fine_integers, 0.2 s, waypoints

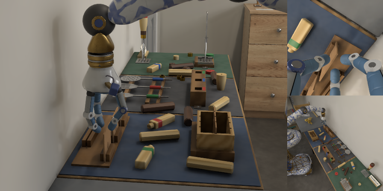R 675 144 102, -1 0 -100, 100 0 -1, 22, tips 0 -19 146, 16 10 146, -17 10 146. Base. Camera 455 1135 512, 12 -94 -32, -99 -12 0
67540,14369,10152,-22159,-22158,98,2225,0,-1886,14649,1646,980,14624,-1677,967,14650,0,0,0

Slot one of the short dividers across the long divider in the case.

67587,14417,8638,-22161,-22163,88,1392,0,-1394,14649,1398,831,14624,-1280,768,14650,-8,4,2
